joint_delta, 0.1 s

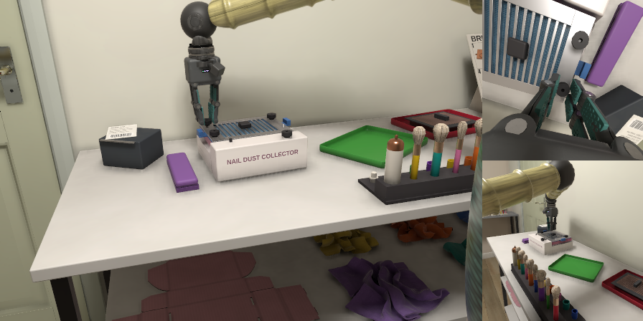R joints 108 9 64 69 -65 -76 -115, 880 84 113, 0 0 -100, 20 98 0, 22. Torso joints 533. Base. Camera -53 512 387, 81 -46 -37, -50 -86 -4

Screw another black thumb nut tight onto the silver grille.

R500498495498507502531497
